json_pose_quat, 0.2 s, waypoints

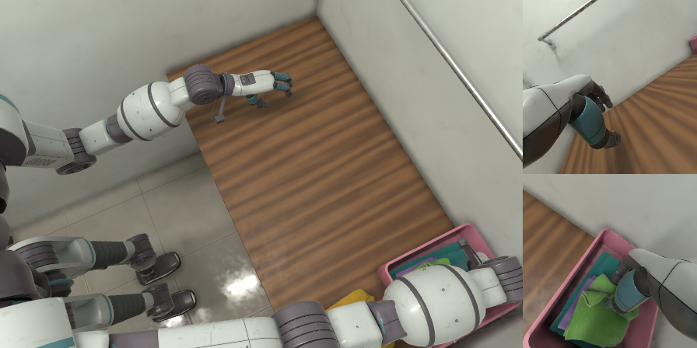R 883 -423 97, -42 0 -91, 91 0 -42, 6, tips 19 39 154, 25 66 153, 5 66 153. L 692 256 143, 48 -7 -87, -87 11 -49, 60, tips 21 -18 153, 30 -98 155, 6 -98 154. Base. Camera 396 -269 1148, 14 30 -94, 90 -43 0
{"right": {"position": [0.883, -0.423, 0.097], "rotation": [0.152, -0.691, -0.690, 0.154], "gripper": 0.006, "thumb": [0.019, 0.039, 0.154], "index": [0.025, 0.066, 0.153], "middle": [0.005, 0.066, 0.153]}, "left": {"position": [0.692, 0.256, 0.143], "rotation": [0.164, -0.639, 0.728, -0.189], "gripper": 0.060, "thumb": [0.021, -0.018, 0.153], "index": [0.030, -0.098, 0.155], "middle": [0.006, -0.098, 0.154]}, "base": [0.000, 0.000, 0.000]}

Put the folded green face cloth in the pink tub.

{"right": {"rotation": [0.148, -0.692, -0.690, 0.152], "gripper": 0.000, "thumb": [0.025, 0.075, 0.140], "index": [0.029, 0.048, 0.145], "middle": [0.007, 0.057, 0.149]}}
